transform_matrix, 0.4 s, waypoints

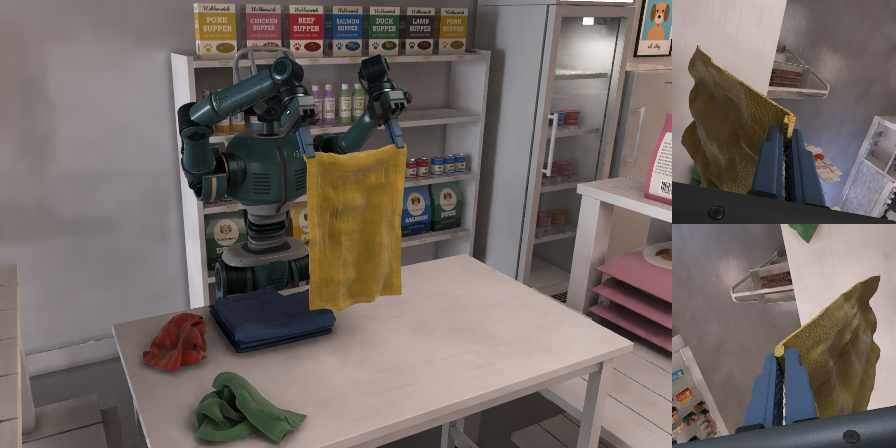R 603 -120 1428, 56 0 -83, -83 0 -56, 4. L 605 118 1430, 56 1 -83, 83 0 56, 4. Base. Camera 1826 -679 1723, -84 43 -33, 46 89 1
right matrix: 0.004 -0.828 0.561 0.603 -1.000 -0.002 0.004 -0.120 -0.003 -0.561 -0.828 1.428; gripper: 0.004
left matrix: -0.010 0.826 0.563 0.605 1.000 0.003 0.013 0.118 0.009 0.564 -0.826 1.430; gripper: 0.004
base: 0.000 0.000 0.000

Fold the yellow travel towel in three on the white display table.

right matrix: 0.004 -0.827 0.563 0.603 -1.000 -0.002 0.004 -0.120 -0.003 -0.563 -0.827 1.429; gripper: 0.000
left matrix: -0.010 0.826 0.563 0.605 1.000 0.004 0.012 0.119 0.008 0.564 -0.826 1.430; gripper: 0.000
base: -0.003 0.067 0.001
